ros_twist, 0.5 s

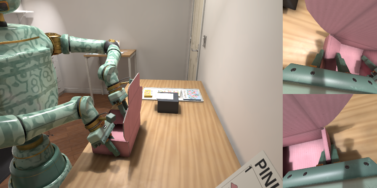R 551 -87 21, 53 5 -85, 10 -100 0, 9. L 520 108 62, 43 -13 -89, 10 -98 18, 40. Base. Camera 790 -547 474, -26 88 -40, 96 28 -3

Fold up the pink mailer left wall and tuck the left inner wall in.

right_twist: {linear: {x: 0.000, y: 0.000, z: 0.000}, angular: {x: 0.00, y: 0.00, z: 0.00}}
right_gripper: {position: 0.006}
left_twist: {linear: {x: 0.007, y: 0.014, z: -0.043}, angular: {x: 0.19, y: -0.20, z: 0.03}}
left_gripper: {position: 0.032}
cmd_vel: {linear: {x: 0.000, y: 0.000}, angular: {z: -0.002}}
